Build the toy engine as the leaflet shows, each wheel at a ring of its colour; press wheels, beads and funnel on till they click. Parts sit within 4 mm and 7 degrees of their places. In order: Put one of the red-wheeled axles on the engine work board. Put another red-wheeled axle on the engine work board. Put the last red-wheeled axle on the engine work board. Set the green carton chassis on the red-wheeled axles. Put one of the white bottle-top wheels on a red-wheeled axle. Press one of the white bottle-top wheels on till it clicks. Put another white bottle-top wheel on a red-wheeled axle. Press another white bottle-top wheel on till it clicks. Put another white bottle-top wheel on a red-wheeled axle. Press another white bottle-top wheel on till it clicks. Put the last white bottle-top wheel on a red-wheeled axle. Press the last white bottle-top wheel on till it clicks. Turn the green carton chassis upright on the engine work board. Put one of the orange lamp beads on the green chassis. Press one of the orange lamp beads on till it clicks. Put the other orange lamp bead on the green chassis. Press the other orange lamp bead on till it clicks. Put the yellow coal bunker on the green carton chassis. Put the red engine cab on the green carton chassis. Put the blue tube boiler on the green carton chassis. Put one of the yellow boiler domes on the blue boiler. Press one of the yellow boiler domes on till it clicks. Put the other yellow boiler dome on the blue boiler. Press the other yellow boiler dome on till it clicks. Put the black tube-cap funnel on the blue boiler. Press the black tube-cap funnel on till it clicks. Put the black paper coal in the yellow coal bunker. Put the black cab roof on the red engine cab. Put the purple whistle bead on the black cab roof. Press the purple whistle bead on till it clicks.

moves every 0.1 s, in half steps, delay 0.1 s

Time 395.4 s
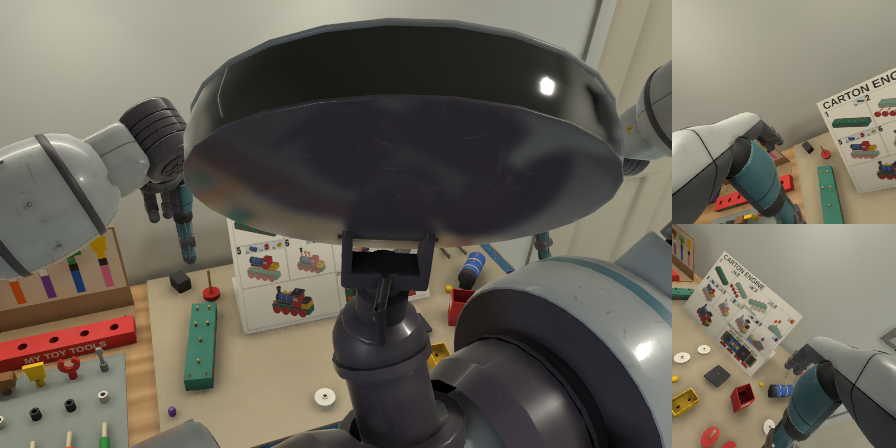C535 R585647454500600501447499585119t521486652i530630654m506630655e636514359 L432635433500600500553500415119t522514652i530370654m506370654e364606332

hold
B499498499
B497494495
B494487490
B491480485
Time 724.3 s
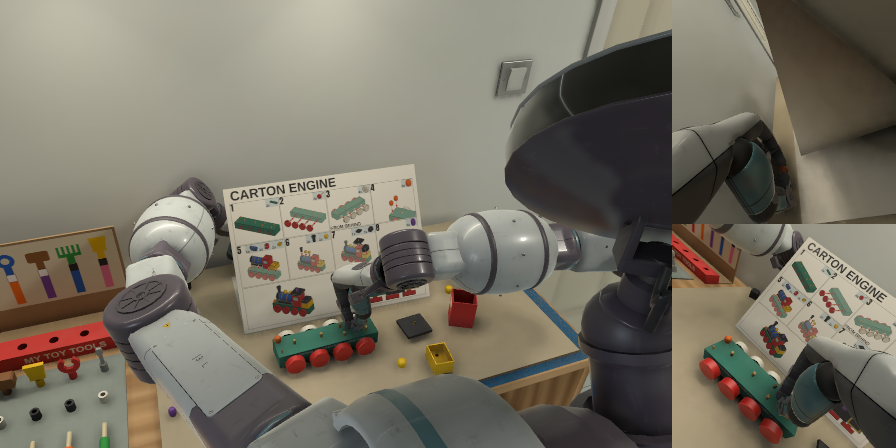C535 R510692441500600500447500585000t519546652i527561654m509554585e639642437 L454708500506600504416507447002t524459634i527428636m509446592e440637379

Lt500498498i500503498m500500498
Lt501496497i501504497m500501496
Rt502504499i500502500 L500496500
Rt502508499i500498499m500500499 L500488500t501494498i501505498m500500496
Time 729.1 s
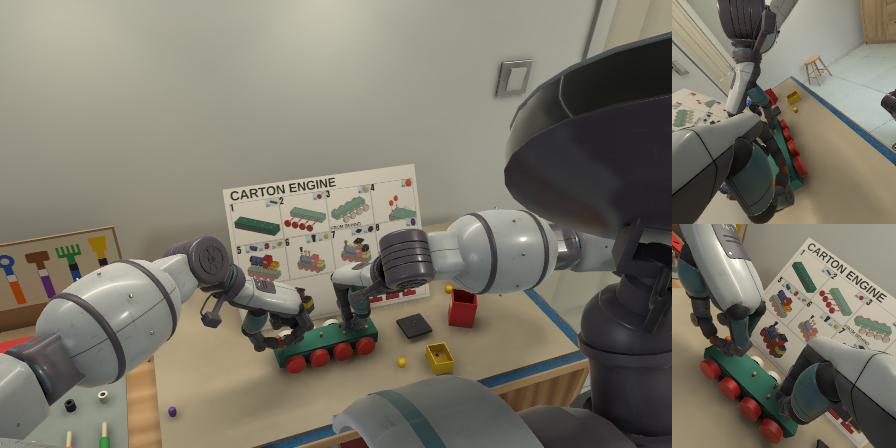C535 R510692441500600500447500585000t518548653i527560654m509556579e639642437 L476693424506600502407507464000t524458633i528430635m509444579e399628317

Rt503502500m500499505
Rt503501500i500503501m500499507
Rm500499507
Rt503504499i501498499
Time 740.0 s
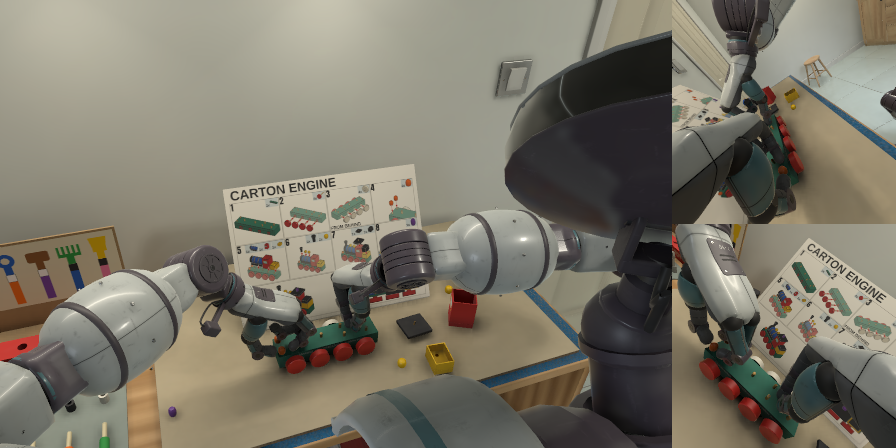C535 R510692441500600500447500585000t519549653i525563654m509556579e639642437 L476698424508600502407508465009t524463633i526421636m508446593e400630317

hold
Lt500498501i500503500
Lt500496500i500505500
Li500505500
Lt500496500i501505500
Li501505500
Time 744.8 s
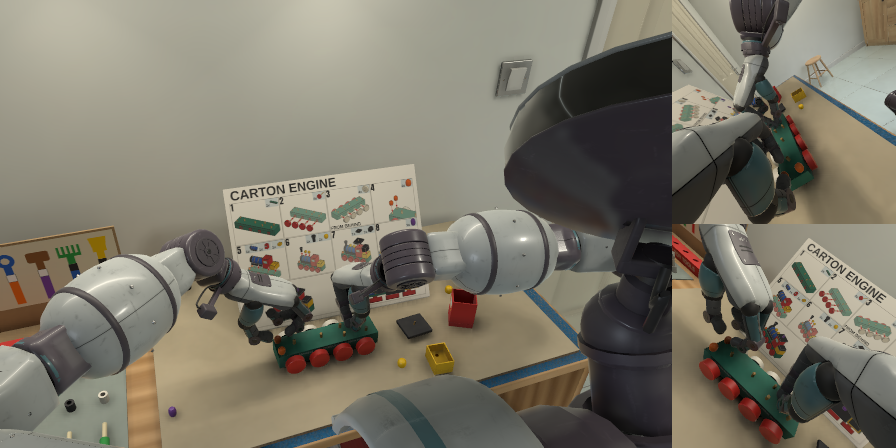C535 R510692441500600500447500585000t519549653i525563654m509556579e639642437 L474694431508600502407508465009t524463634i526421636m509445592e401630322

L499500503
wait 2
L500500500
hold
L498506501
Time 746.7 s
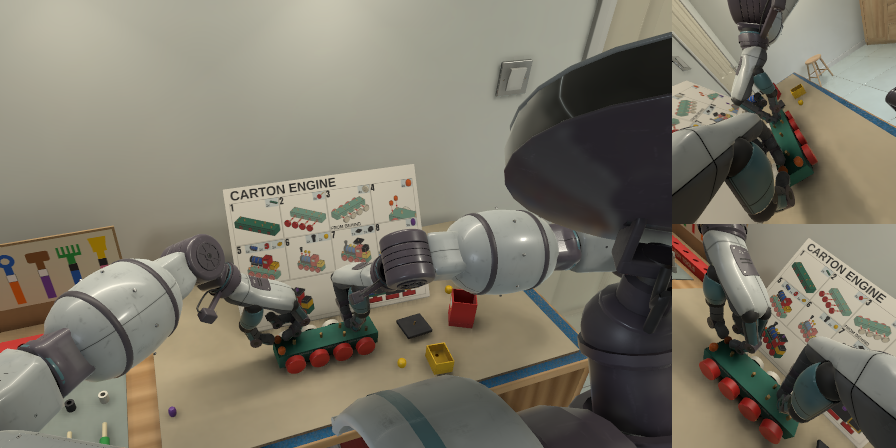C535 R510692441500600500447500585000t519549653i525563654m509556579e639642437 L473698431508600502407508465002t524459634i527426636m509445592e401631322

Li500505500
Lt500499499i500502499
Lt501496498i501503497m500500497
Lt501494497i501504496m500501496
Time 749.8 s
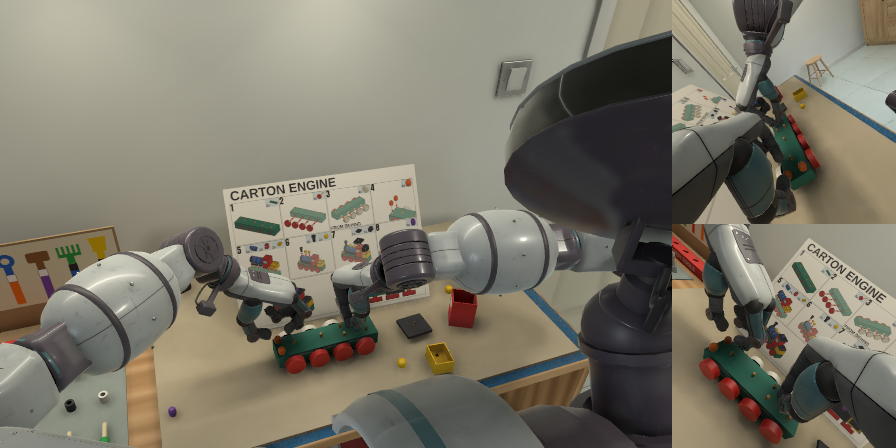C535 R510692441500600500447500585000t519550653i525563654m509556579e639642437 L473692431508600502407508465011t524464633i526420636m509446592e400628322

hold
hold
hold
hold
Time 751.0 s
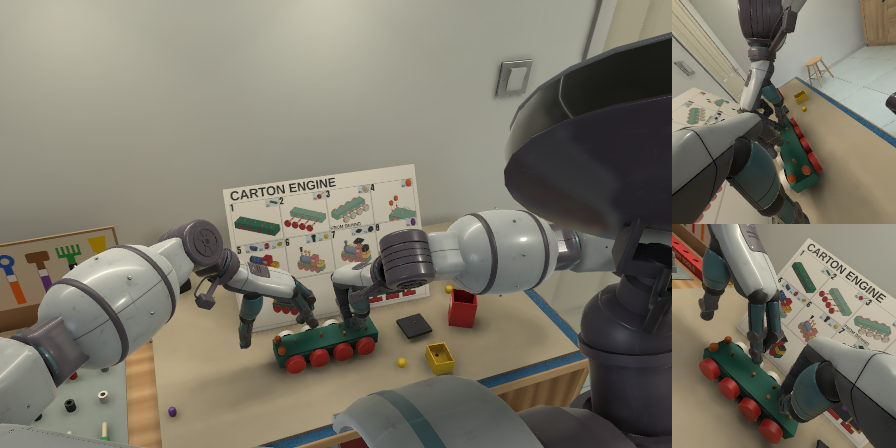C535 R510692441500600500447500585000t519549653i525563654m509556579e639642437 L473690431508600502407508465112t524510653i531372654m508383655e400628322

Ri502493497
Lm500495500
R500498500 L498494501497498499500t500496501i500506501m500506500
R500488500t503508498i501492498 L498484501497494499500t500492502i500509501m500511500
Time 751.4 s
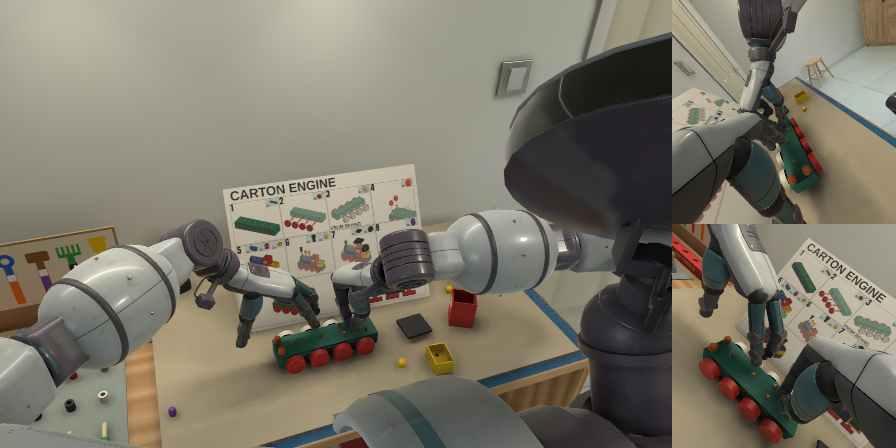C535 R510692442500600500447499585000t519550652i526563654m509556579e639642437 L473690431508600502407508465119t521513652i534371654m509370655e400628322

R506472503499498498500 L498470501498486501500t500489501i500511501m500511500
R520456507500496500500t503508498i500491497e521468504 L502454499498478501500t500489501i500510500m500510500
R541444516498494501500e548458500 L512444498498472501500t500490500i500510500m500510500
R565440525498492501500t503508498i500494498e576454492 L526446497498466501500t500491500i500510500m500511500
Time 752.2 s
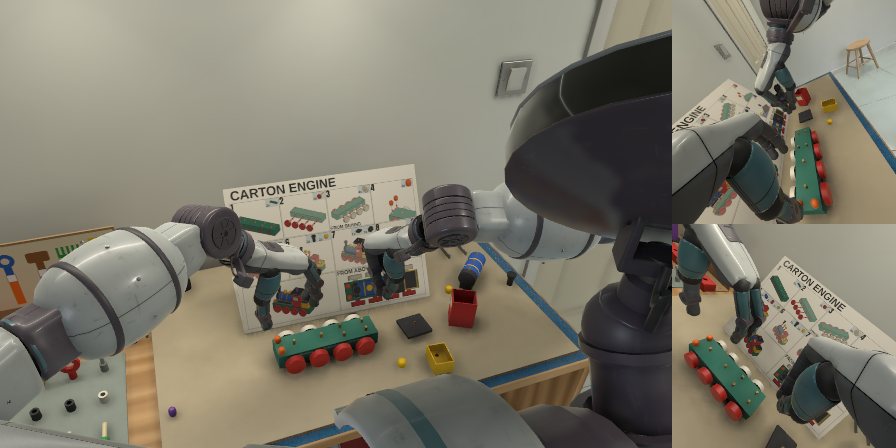C535 R527674448499600500440500580000t518547653i526561654m509556578e659629434 L481675430506600501425505434076t522491654i533395655m509395655e398619318

R591440538497488502500t502503499m500499507e597458456 L592518496499460503500t500499500
R591442538497488502500e591460453 L596522494498460501500t500501500i500500499
R591442538499488503500m500500503e582460449 L596520494498460501500t500497499i500502499m500502499
R590442536498488501500m500500501 L596522494498460501500t500500499i500501500m500500499
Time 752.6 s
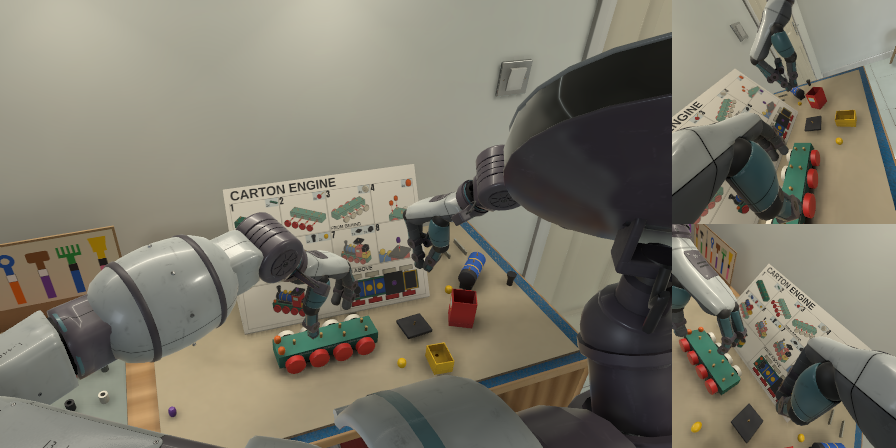C535 R549660457498600498432500574000t519546653i527561654m509555587e684618422 L502679429504600501451503413070t522488654i533397654m509397655e402623331

R588444537497488502500 L596522494499460503500m500501500
R585446537497488502500m500500499 L594524495499460503500t499500500m500499500
R572454530498490501500 L594522495498460504500
R551466521498494501500m500500498 L596522494497460502500e580550609
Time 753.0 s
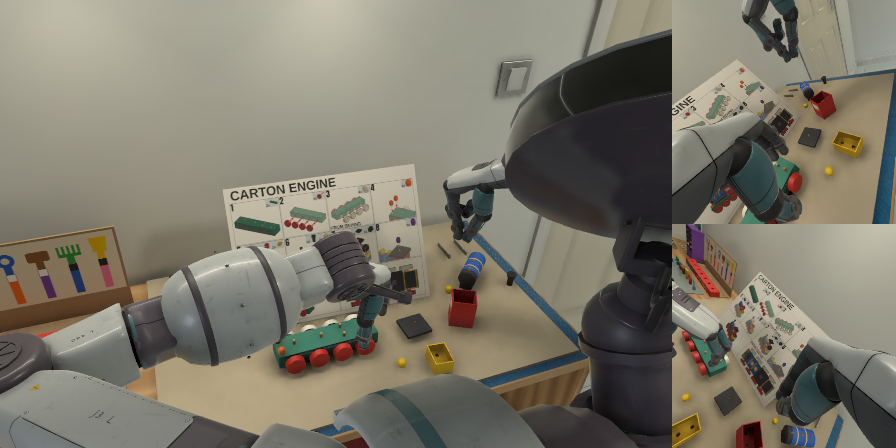C535 R565650463497600497427500568000t519546653i527561654m509555587e695614414 L520683428503600501475502403069t522488653i533398655m509398654e410630345

R530480513m500500499e518486483 L594522495497460502500t500499500e592546609
L592526496498460504500e601548606
L585524496498464504500e602546591
L573526495498470504500e594542573
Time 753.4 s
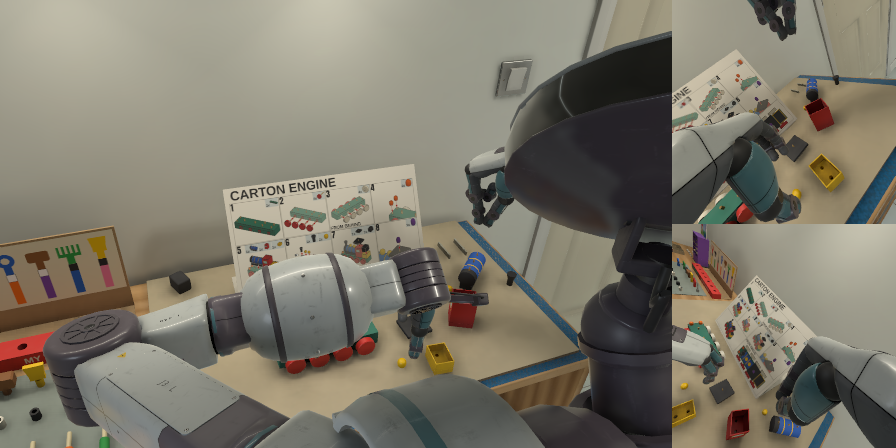C535 R573644466497600496425500566000t519546653i527561654m509555586e699611410 L540687427502600500504500400068t521487653i533398655m509398654e428641367

Rt501503499 L555522496499476503500e573532551
Ri500504501 L536522495499484503500
L520514498499492503500
L506510499
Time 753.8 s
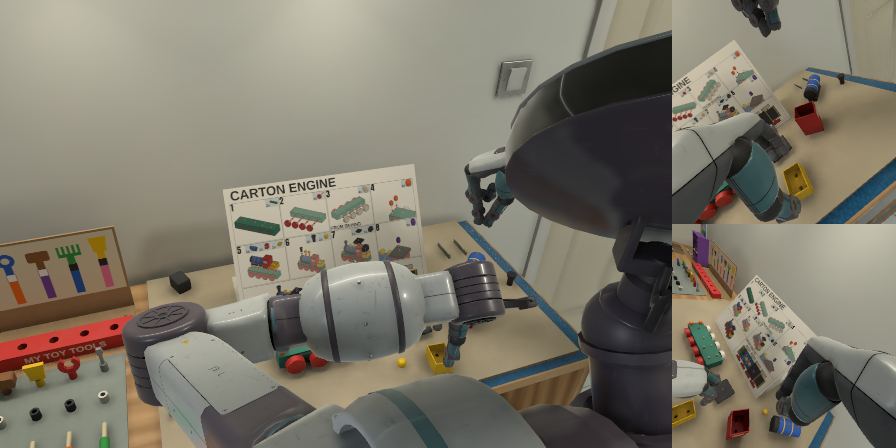C535 R573645466497600496425501566000t519546653i527561654m509555586e699611410 L552692426501600500522500402068t521486653i533398655m509398654e444648378

Rt502502499
L500502500
hold
hold
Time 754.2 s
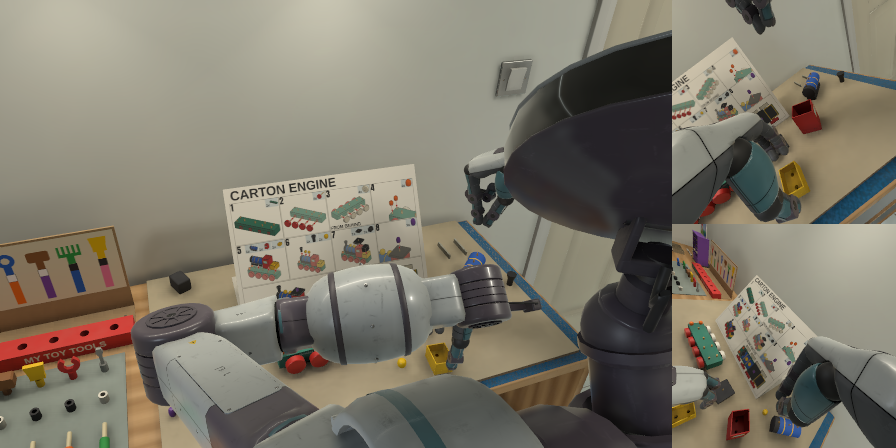C535 R573645466497600496425500566000t519546652i527561654m509555586e699611410 L553693426500600499523499403068t521486653i533398655m509398654e446649379

hold
L500510500
L500518500502498499500
L500526500
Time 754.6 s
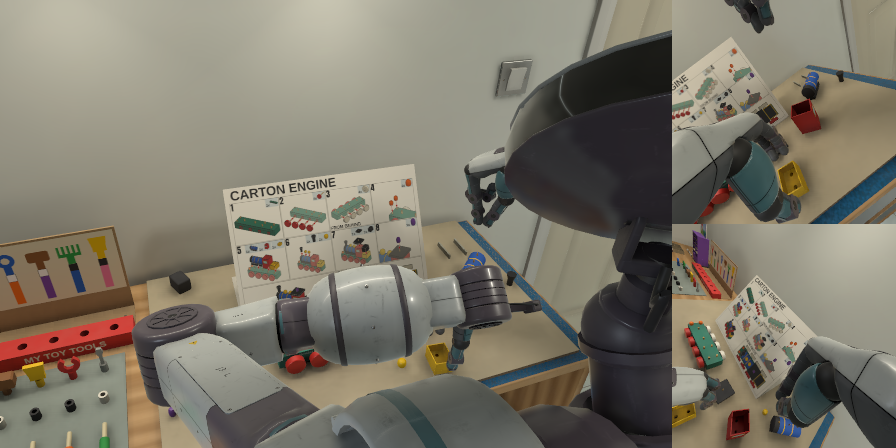C535 R573645466497600496425500566000t519546652i527561654m509555586e699611410 L553694426500600499523499403068t521486653i533398655m509398654e446649379

L502528499
L502524499
L500514500
L500506500
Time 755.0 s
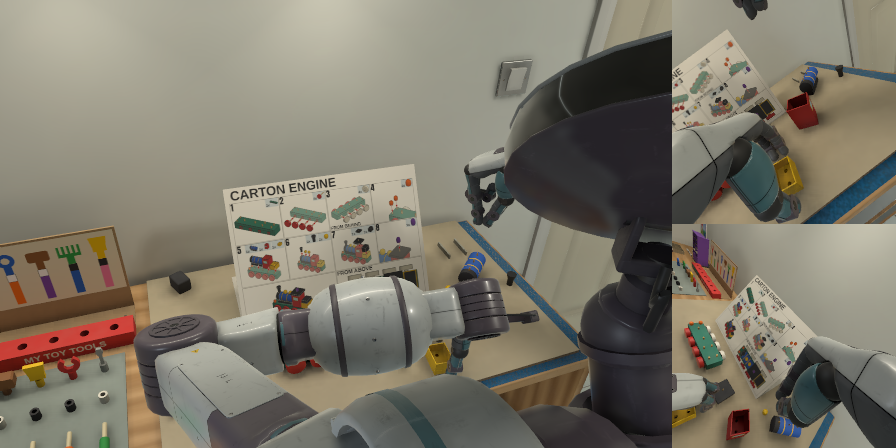C535 R573645466497600496425500566000t519546652i527561654m509555586e699611410 L553699426500600500524500403068t521486653i533398655m509398654e446653377

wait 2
L500500500
Rt501502499i500505501
Rt501496501i500512503m500499505
Rt501481503i500530505m499501525
Rt498459503i502554502m498531558
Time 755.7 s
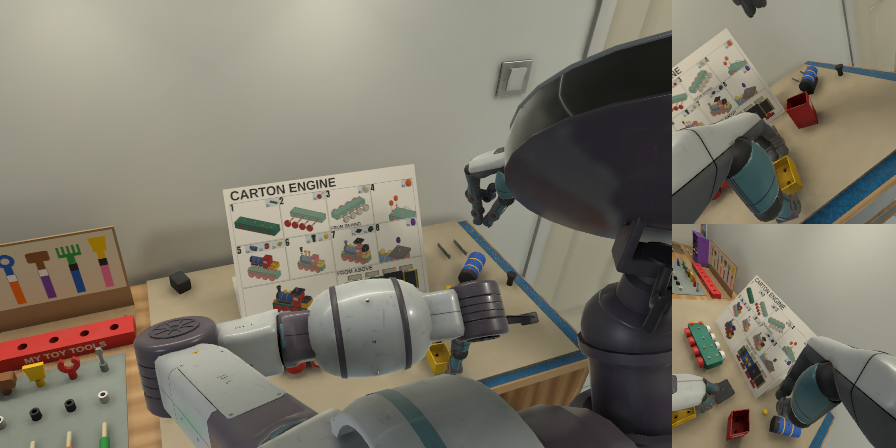C535 R573645466497600496425500566000t520544653i527565655m509554589e699611410 L553700426500600500524500403068t521486653i533398655m509398654e446653377

Rt501448499i507562496m500562561
Rt502460497i507545494m501572540
hold
Rt501490498m501522501
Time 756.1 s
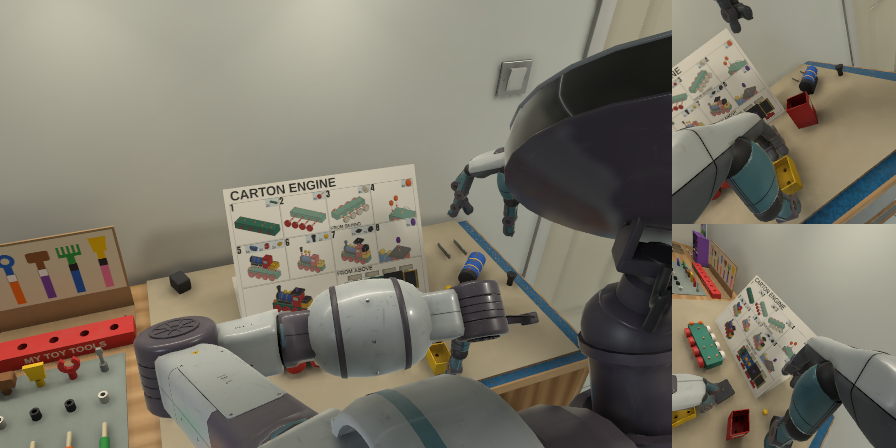C535 R573645466497600496425500566098t520496654i532621656m508607654e699611410 L553700426500600500524500403068t521486653i533398655m509398654e446653377

Rt500495499m501508500
hold
hold
Rt500502501i500501500m500499500 Lt500498500i500502500m500501500
Rt500505502i500497500m500495500 Lt500495500i500505500m500505500
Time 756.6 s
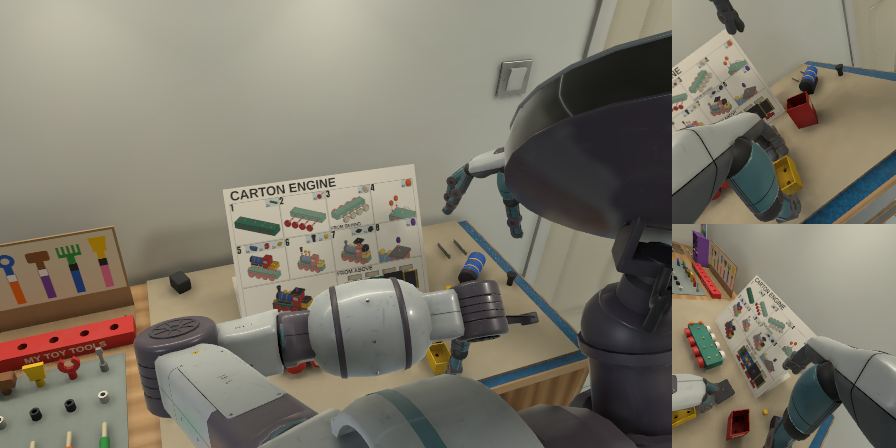C535 R573645466497600496425500566119t521485651i534626655m509630655e699611410 L553700426500600500524500403068t521486653i533398655m509398654e446653377

Rt500509502i500493500m500491500 Lt500495500
Rt500511501i500490500m500489500 Lt500495500i500505500m500505500
Rt500512501i500490500m500489500 Lt500496500i500505500m500505500
Ri500490500m500489500 Lt500496500i500505500m500505500
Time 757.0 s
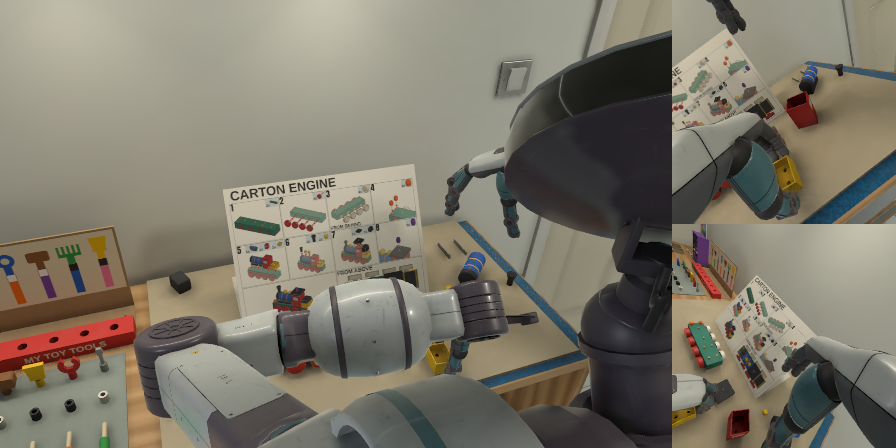C535 R573645466497600496425500566107t521493653i534619655m509622655e699611410 L553700426500600500524500403058t521482653i533403655m509402654e446653377

Ri500490500m500489500 Lt500496500i500505500m500505500
Rt500502498i500490500m500489500 Lt500496500i500505500m500504500
Rt500505499i500497500m500495500 Lt500496500i500506500m500504500
Rt500508500i500497500m500495500 Lt500501500i500501500m500504500
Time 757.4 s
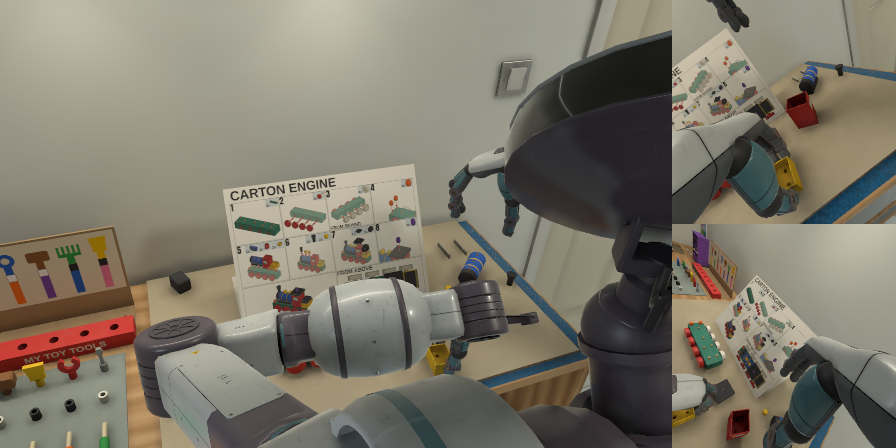C535 R573645466497600496425500566082t521503654i533605655m509607655e699611410 L553700426500600500524500403048t521477653i533410655m509408654e446653377

Rt500510500i500497500m500496500 Lt500498500i500501500m501500500
Rt500501500i500498500m500497500 Lt500494499i500502499m500501499
Ri500500499 Lt501490499i500504499m500501499
Rt500500499i500499500 Lm500503499
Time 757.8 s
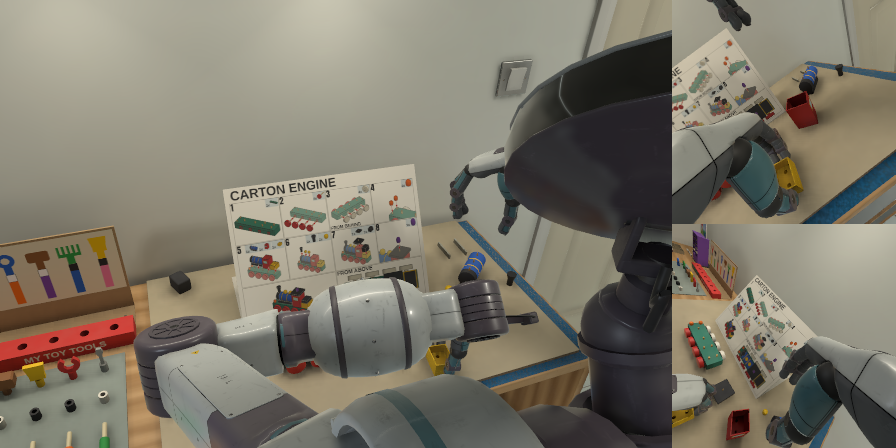C535 R573645466497600496425500566072t521510654i533603655m509603655e699611410 L553700426500600500524500403047t521477653i533410655m509409654e446653377

Rt500503500i500499500 Li500505499m500504499
Rt500505500
R500502500500498500500t500503500i500498500m500498500
R499512498500494500500t500505500i500497500m500496500 L497494499t501492499e497490502
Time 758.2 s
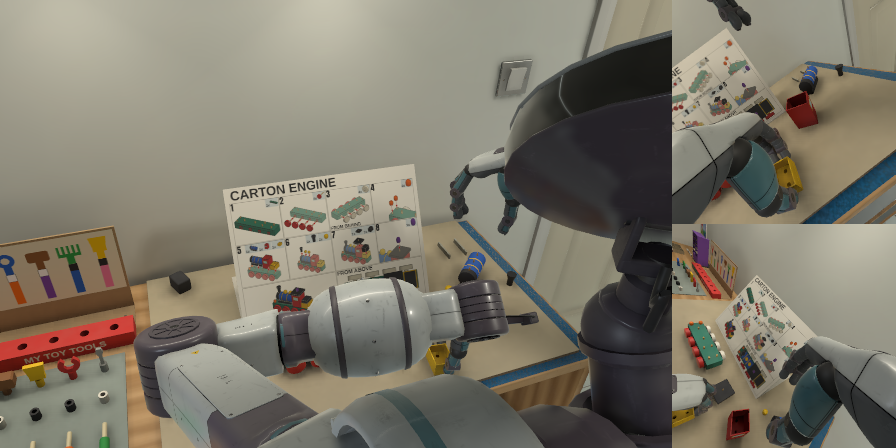C535 R573645466497600496425500566069t521512653i533602655m509603655e699611410 L553700426500600500524500403045t521476653i534411654m509410654e446653377

R497524495502488499500t500501500i500500499m500499500 L492486502
R495542491503480501500i500501500m500501500 L482478508500498500500
R493560488503472501500i500502500 L468472513
R494572485502468499500 L452460520500496500500
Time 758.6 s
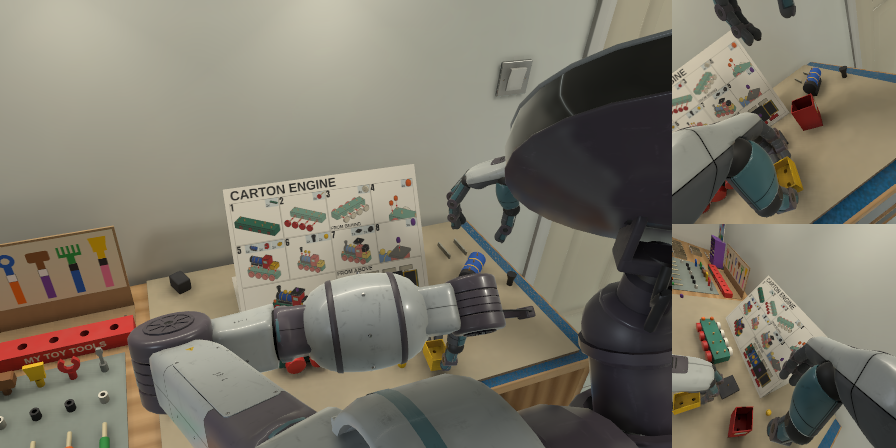C535 R572652465498600497418500557066t521514653i533601655m509601655e699613409 L551697427500600500524500403045t521476653i534411654m509410654e444651377

R491574484502466499500 L439454526500494500500e458462483
R491576484504464500500 L428450532500494500500e449456476
R491576484504464500500 L420450534497494499500e448458470
R493572483503466501500 L417452536499492498500e448460465
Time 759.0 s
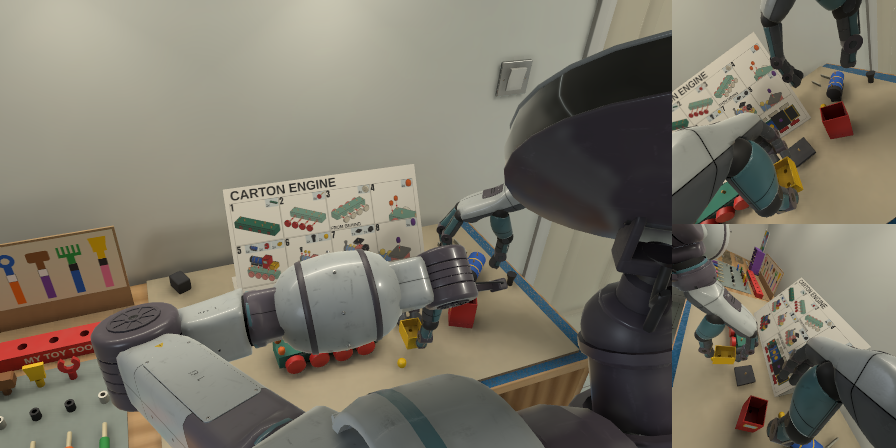C535 R571668462499600499406500534067t521514653i533602655m509602655e699618409 L537687433500600500528500404045t522476653i534411654m509410654e436644373

R492568486502472499500 L418460533500492500500
R495554491502480499500 L429474529501494502500
R497540495500488500500 L442492524501494502500
R501522497e498500501 L460510518500494500500
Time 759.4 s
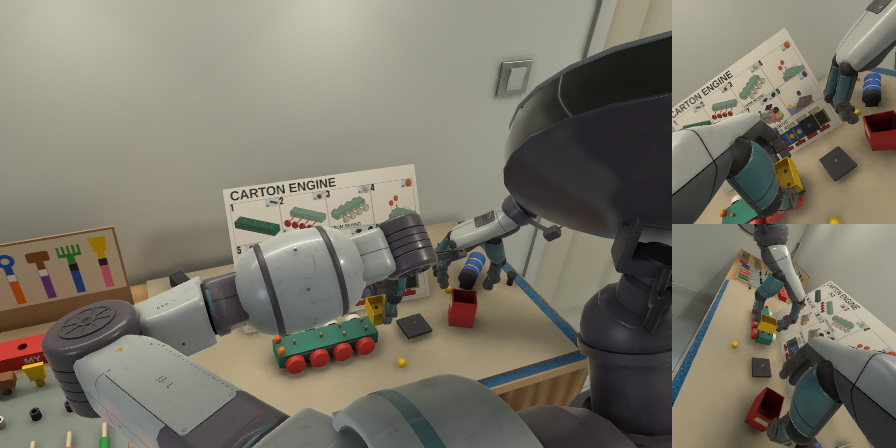C535 R569681459500600500401500516067t521514653i533602655m509602655e697623410 L521680440500600500533500405045t522476653i534411654m509410654e426637366

R502510499 L475518512
L487524505500498500500
L494526501
L498518501
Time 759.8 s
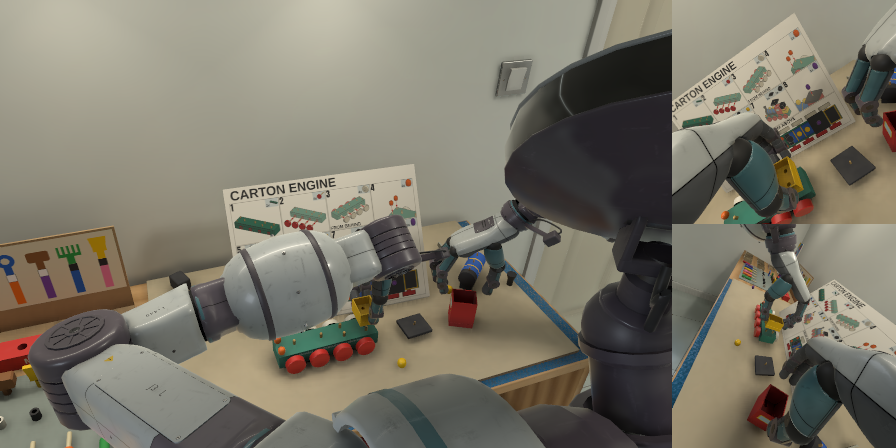C535 R569683459500600500401500515067t521514653i533602655m509602655e697623410 L516684442501600499535499406045t522476653i534411654m509410654e423638362

L500508500
hold
hold
hold
R501506497 L501504502501496502500
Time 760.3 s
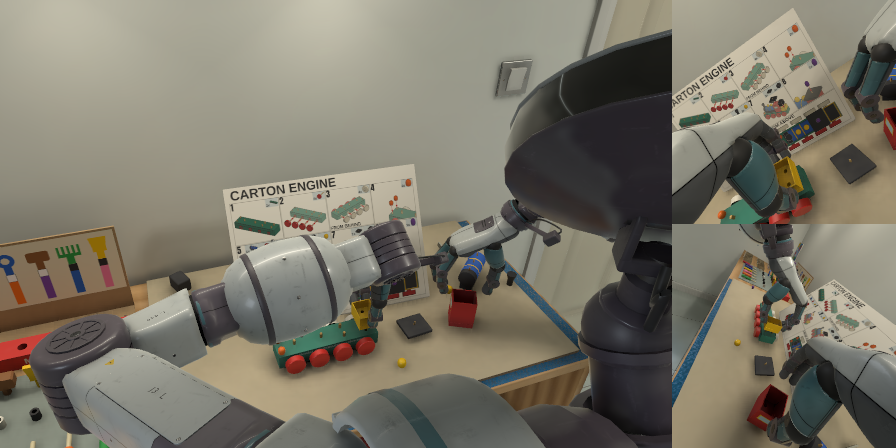C535 R569683459500600500401500515067t521514653i533602655m509602655e697623410 L516685442501600500535499406045t522476653i534411654m509410654e423639361

R502512495 L502506503501494502500
R503520494 L502508503
R504524495500502500500 L501508502500498500500e502498503
R502526496 L500508500
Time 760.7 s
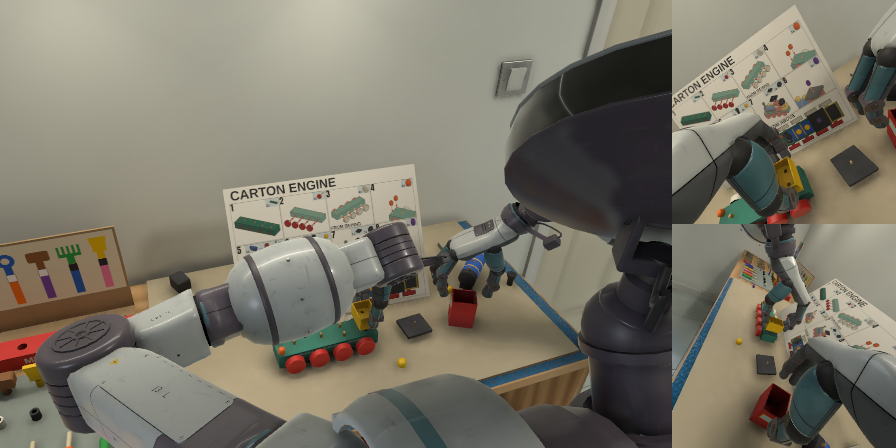C535 R570685458500600500401500515067t521514653i533602655m509602655e698624409 L516686442500600500538500407045t522476653i534411654m509410654e424640362

R502524499 L500506500
R500516500 L500508500
R500510500 L500512500
L500512500
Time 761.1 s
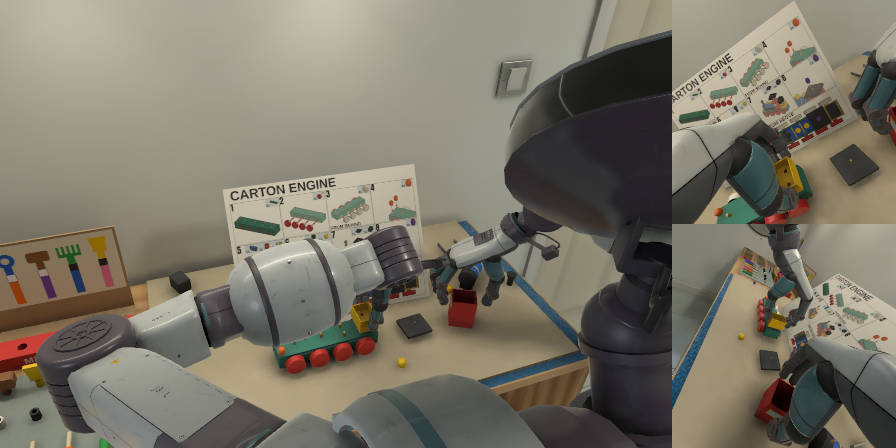C535 R570690458500600500401500516067t521514653i533602655m509602655e698625409 L516688442500600500538500408045t522476653i534411654m509410654e424640362

L499510498
L500506500
Lt502492499
L500500500
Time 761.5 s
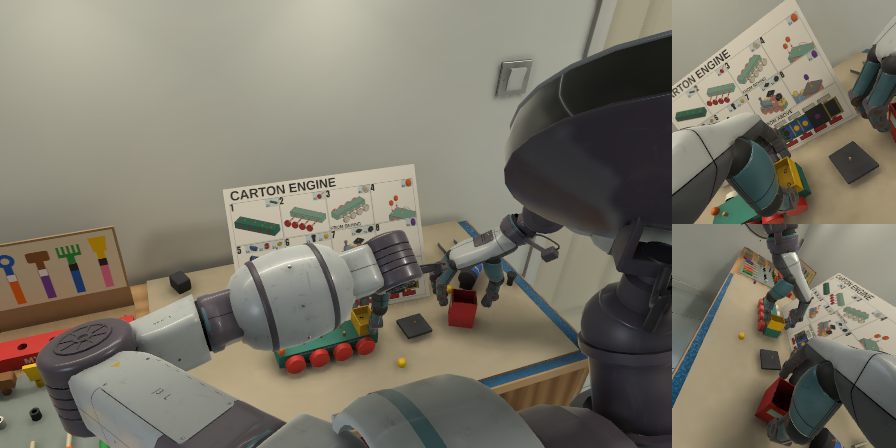C535 R570690458500600500401500516067t521514653i533602655m509602655e698626409 L516690442500600500538500408045t522476653i534411654m509410654e424641362

hold
hold
Rt500502500i500498500m500498500 Lt501494499i499504500m500502500
Rt500505500i500495500m500495500 Lt500498500i500501500m500501500
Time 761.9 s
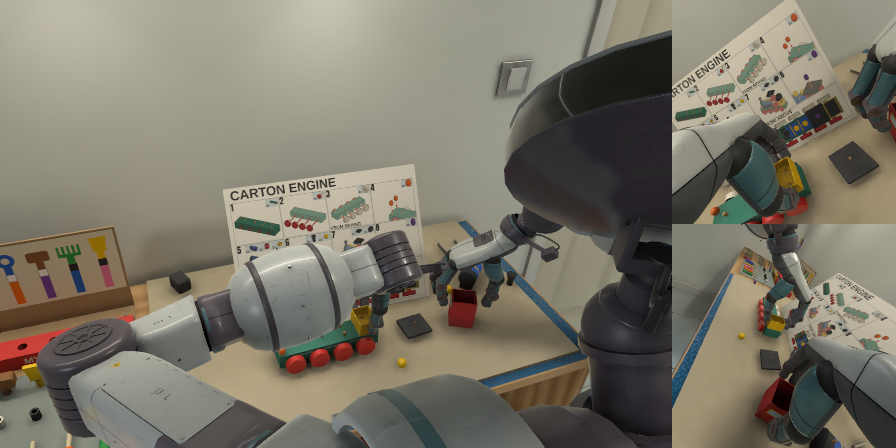C535 R570690458500600500401500516067t521514653i533602655m509602655e698626409 L516690442500600500538500407046t522476653i534411655m509410654e424641362

Rm500495500 Lt500501500i500499500m500499500
Rt500504500i500495500m500495500
Rt500504500i500495500m500495500 Lt500501500i500499500m500499500
Rt500504500i500495500m500495500 Lt500501500i500499500m500499500
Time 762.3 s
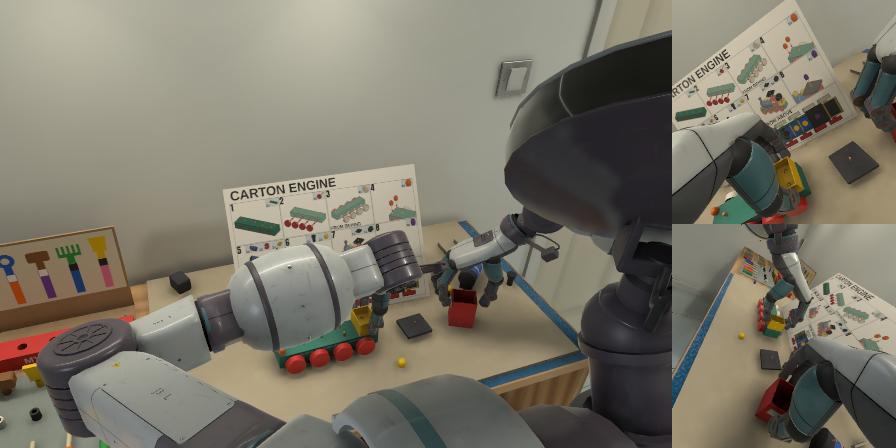C535 R570690458500600500401500516057t521519653i533596655m509596655e698626409 L516690442500600500538500408048t522478653i534409655m509409654e424641362

Rt500504500i500495500m500495500 Lt500503500i500497500m500497500
Rt500504500i500495500m500494500 Lt500507500i500492500m500493500
Rt500504500i500495500m500494500 Lt500508500i500490500m500491500
Rt500500499i500499500m500499500
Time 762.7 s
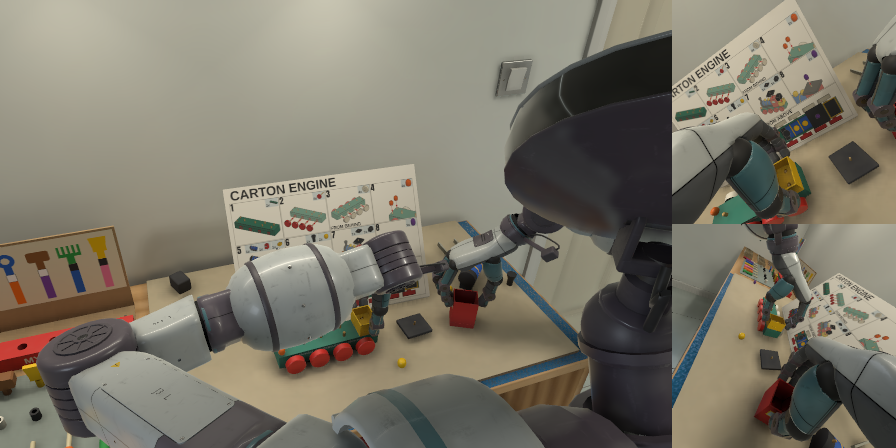C535 R570690458500600500401500516048t522522654i533591655m509590655e698626409 L516690442500600500538500408058t522482653i534404655m509404654e424641362

Rt500504499i500499499m500499499 Lt499503500m500496500
Rt500508499i500498500m500498499
R500498500t500509499i500497499m500497498
R500490500t500509499i500496500m500496499 L500490500
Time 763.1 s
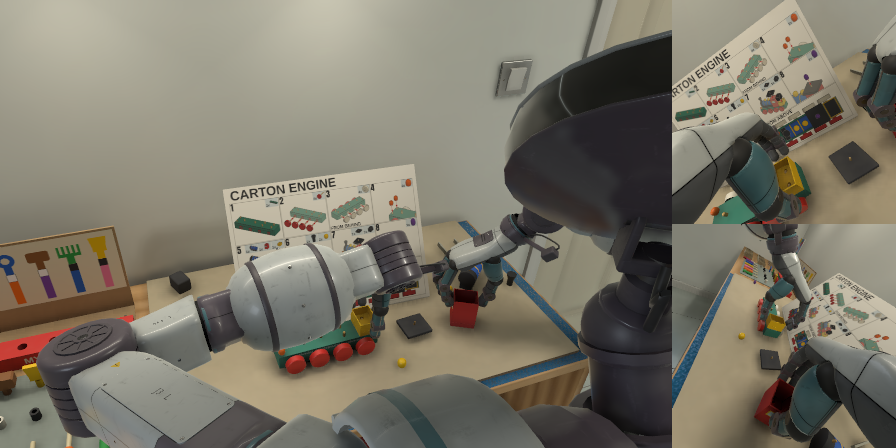C535 R570690458500600500401500516046t521524653i534590655m509590655e698626409 L516690442500600500538500408068t521487653i534399655m509398654e424641362

R499480498500504500500i500495499m500495499 L495480498
R491468496500510500500 L479464496499502498500
R480458493500516500500t501508499 L460452490499502494500e462468466
R461450488502524499500 L434444485497504490500e443458440
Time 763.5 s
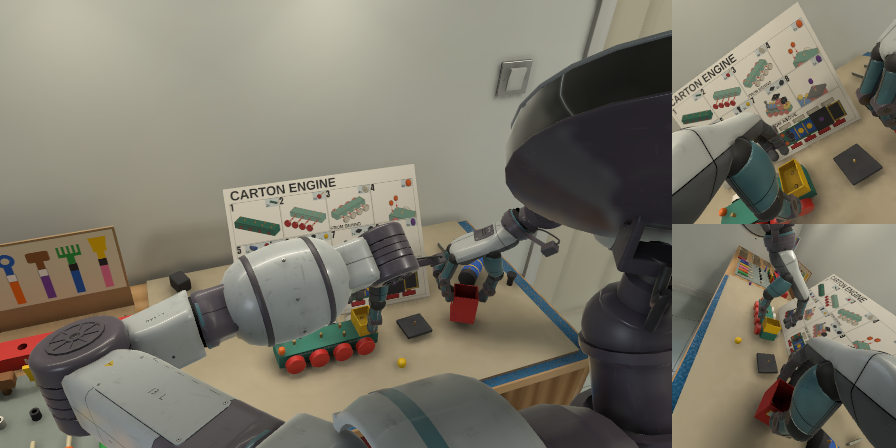C535 R569685457500600500402500521045t521524653i534589655m509589655e698625409 L513685442501600500537499407068t521487653i534398655m509398654e423639361

R443448481502530499500 L416444481496506489500e433458418
R422452475500536500500 L406444480497508486500e435460406
R408462472499538498500 L403444479496506484500e438460399
R400468469501538497500 L403444479496506484500
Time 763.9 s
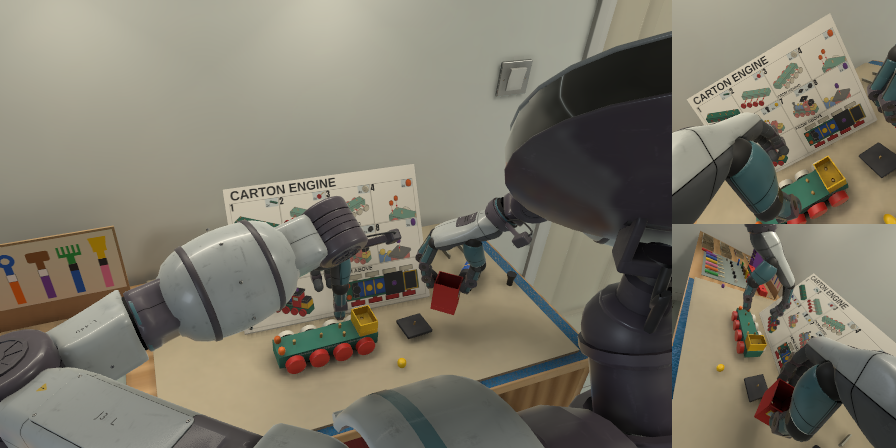C535 R556675453500600500410500543045t521524653i534589654m509589655e692624415 L496673438509600497533494406068t521487653i534398655m509398654e410631346

R397470469502540499500e401512568 L404444481497508486500
R397470469502540499500 L406444480495508487500
R396470467502540499500 L406444480495506487500
R396470467502540499500 L409446481495506487500
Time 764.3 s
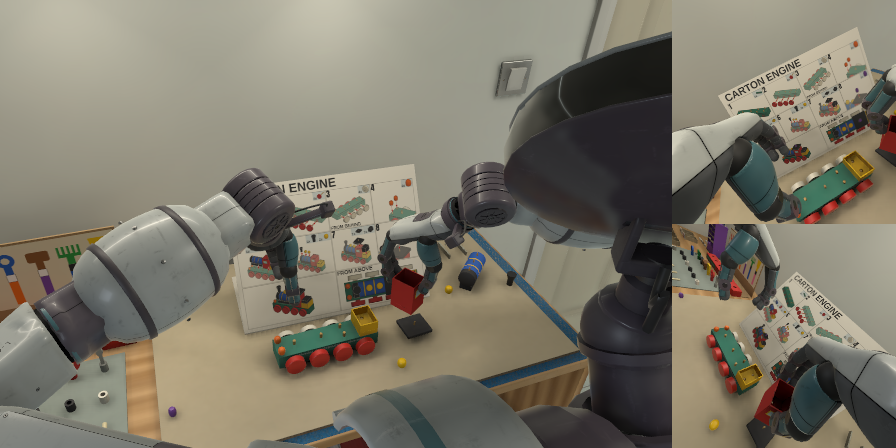C535 R534668447500600500426500567045t521524653i534589654m509589655e672626429 L477661433519598493527488404068t521487653i534398655m509398654e401623325

R397472469502540499500e358502553 L416450481497506486500e479468431
R408484472502538499500e361498542 L435462486499504489500
R421500474502536499500e374506530 L456474491499502494500
R441518481502532499500 L481490495
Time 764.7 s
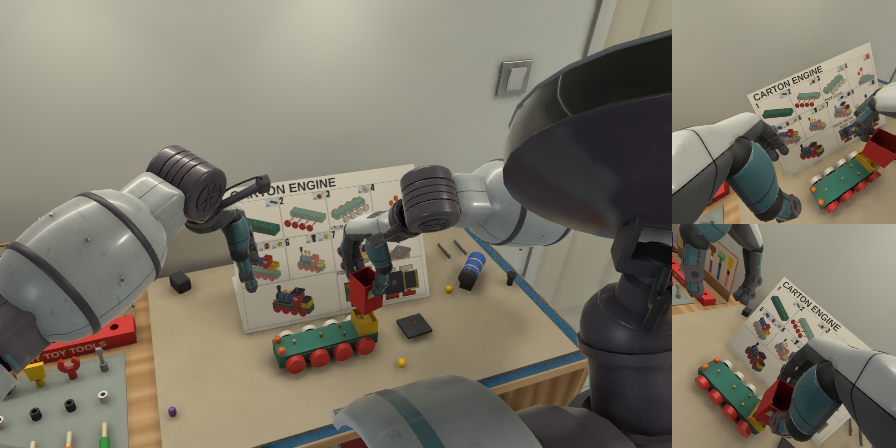C535 R512664440500600500451500587045t521524653i534589654m509589655e637628441 L460651429527596490522483404068t521487653i534398655m509398654e396617310

R459526489500526500500
R478532494500518500500
R491530496500510500500
R499520498502504499500
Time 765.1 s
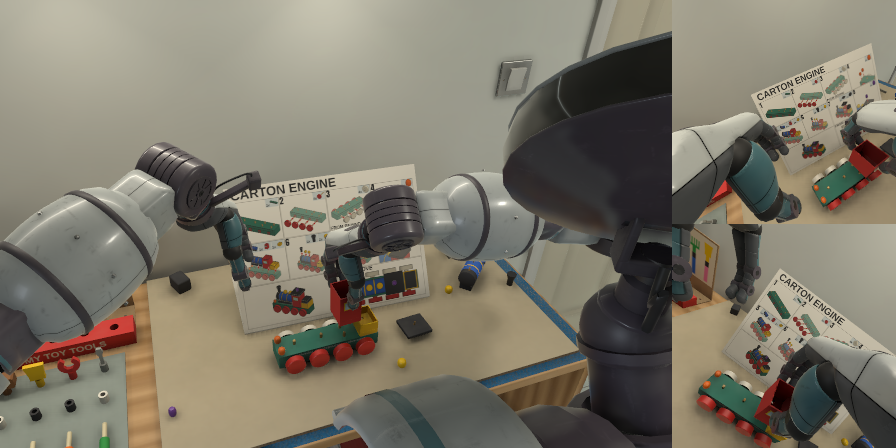C535 R506669438500600500463500593045t522524653i534589654m509589655e627632442 L460651429528596489522483404068t521487653i534398655m509398654e396617309

R500510500
hold
hold
hold
R496502500501502502500
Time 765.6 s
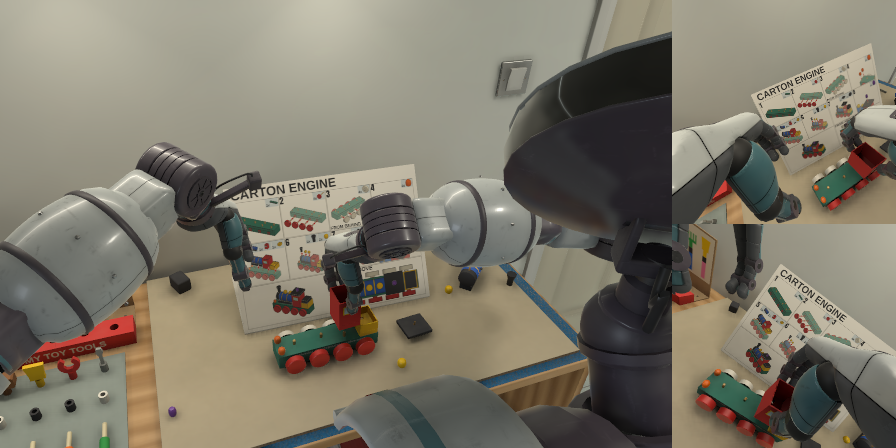C535 R506671438500600501464499593045t522524653i534589654m509589655e626634442 L460651429527596490522483404068t521487653i534398655m509398654e396617309

R494504501499504503500t502509499i499496499
R494510501
R498514501
R500518500
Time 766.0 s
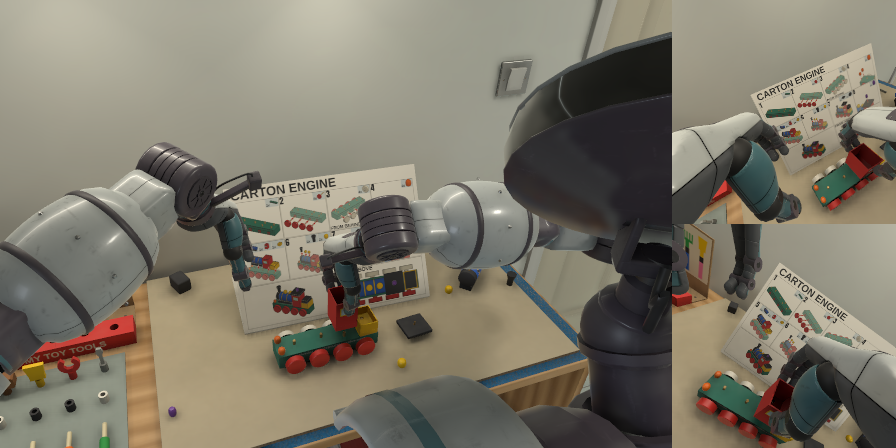C535 R505673439499600500466499594045t522523653i534589654m509589655e625635441 L460651429527596490522483404068t521487653i534398655m509398654e396617309

R500520500e503504498
R500518500
R500514500
R500512500501500502500
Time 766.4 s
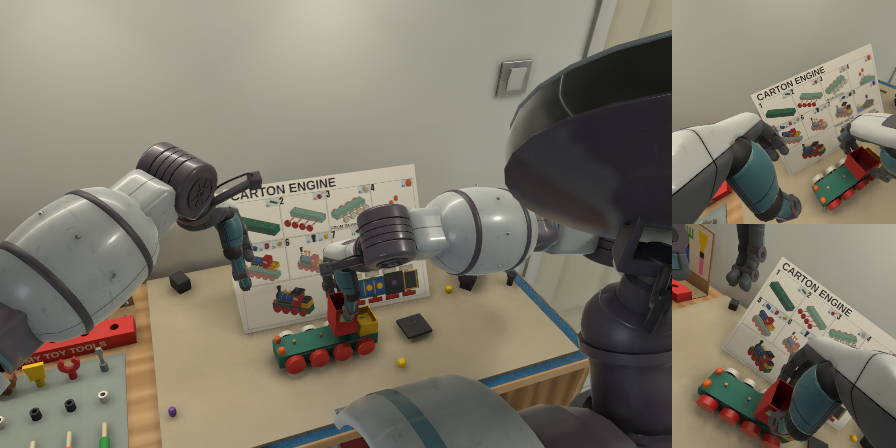C535 R505676439499600501466499594045t523523653i533589654m509589655e626636441 L460651429527596490522483404068t521487653i534398655m509398654e396616309

R500508500
R502508499
R500510500
R500512500
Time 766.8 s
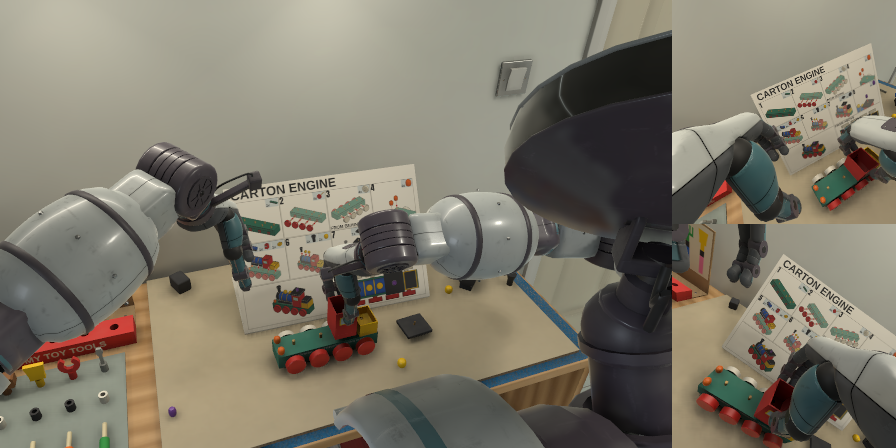C535 R505678439498600501466499594045t523524653i533589654m509589655e626637440 L460651429527596490522483404068t521487653i534398655m509398654e396617309

R500510500
R500506500t500509499
hold
hold
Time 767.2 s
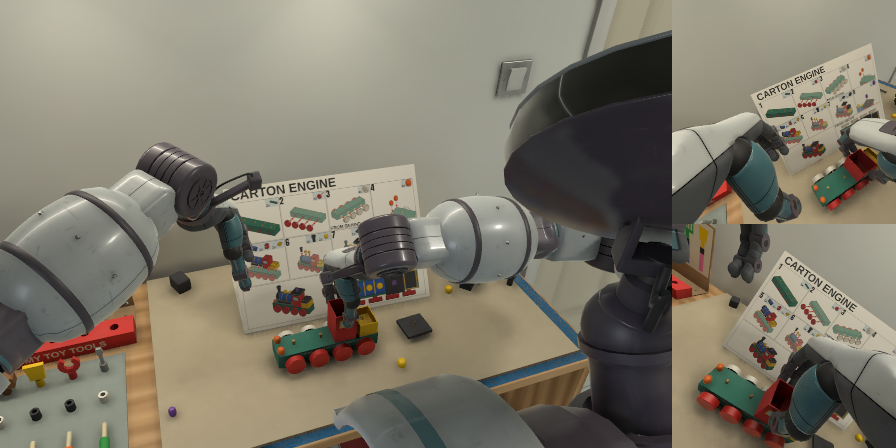C535 R505680439498600501466498594045t522524653i533589654m509589655e627639440 L460651429527596490522483404068t521487653i534398655m509398654e396617309

Rt500507499i500497500m500497499
Rt500502500i500499500m500499500
Rt500499500i500501500m500501500
hold
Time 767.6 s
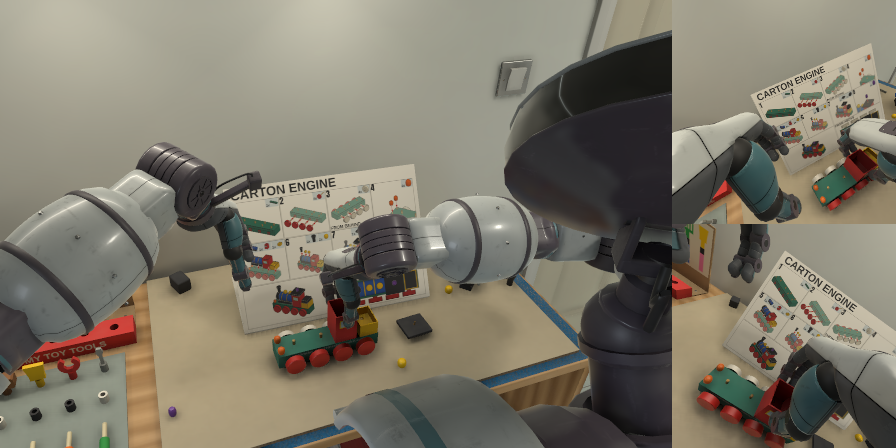C535 R505680439498600501466498594046t522523653i534590655m509589655e627639440 L460651429527596490522483404068t521487653i534398655m509398654e396617309

Rt500499500i500501500m500501500
Ri500501500m500501500
Rt500497500i500503500m500503500
Rt500493500i500507500m500508500
Rt500491500i500510500m500511500
Rt499494500
